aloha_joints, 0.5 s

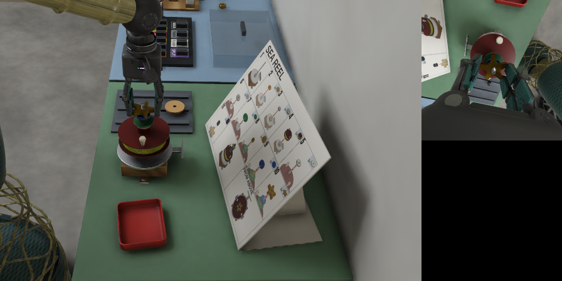R joints 159 3 40 104 -17 -63 119, 592 87 177, 0 -1 -100, -96 -29 0, 49. Torso joints 416. Camera 926 -758 881, -15 73 -67, 97 25 6
[2.782, 0.045, 0.704, 1.822, -0.301, -1.093, 2.085, 0.44, 0.416]

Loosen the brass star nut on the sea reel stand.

[2.648, 0.190, 0.890, 1.837, -0.539, -1.175, 1.456, 0.35, 0.417]
